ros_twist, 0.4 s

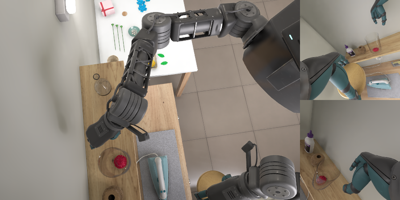R 683 -202 762, 0 -1 -100, 98 -18 1, 32, tips 15 15 124, 15 79 126, 6 44 74, -10 41 66. L 520 110 779, -1 0 -100, -99 14 1, 94, tips 15 11 123, 21 -98 125, 4 -99 125, -12 -94 122. Base. Camera 619 -59 1536, -16 -20 -97, -78 63 0

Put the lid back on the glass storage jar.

right_twist: {linear: {x: 0.000, y: 0.000, z: 0.000}, angular: {x: 0.00, y: 0.00, z: 0.00}}
right_gripper: {position: 0.032}
right_thumb: {thumb_x: 0.000, thumb_y: 0.000, thumb_z: 0.000}
right_index: {index_x: 0.000, index_y: 0.000, index_z: 0.000}
right_middle: {middle_x: 0.000, middle_y: 0.000, middle_z: 0.000}
right_ring: {ring_x: 0.000, ring_y: 0.000, ring_z: 0.000}
left_twist: {linear: {x: 0.000, y: 0.000, z: 0.000}, angular: {x: 0.00, y: 0.00, z: 0.00}}
left_gripper: {position: 0.079}
left_thumb: {thumb_x: 0.000, thumb_y: 0.000, thumb_z: 0.000}
left_index: {index_x: 0.000, index_y: 0.000, index_z: 0.000}
left_middle: {middle_x: 0.000, middle_y: 0.000, middle_z: 0.000}
left_ring: {ring_x: 0.000, ring_y: 0.000, ring_z: 0.000}
cmd_vel: {linear: {x: 0.010, y: 0.014}, angular: {z: -0.223}}
